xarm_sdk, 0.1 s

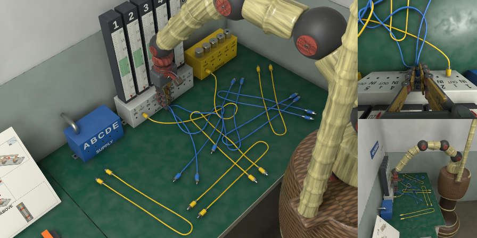R 684 321 58, 5 2 -100, -40 92 0, 12. Base. Camera -404 604 1186, 64 -19 -74, -35 -93 -6
arm.set_servo_cartesian([684.1, 320.7, 57.7, -180.0, 3.2, -156.2])
arm.set_gripper_position(78)
base.move(0.0, 0.0, 0.0)

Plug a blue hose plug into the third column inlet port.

arm.set_servo_cartesian([681.5, 319.7, 59.0, -180.0, 3.0, -156.2])
arm.set_gripper_position(175)
base.move(0.2, 0.1, 0.0)
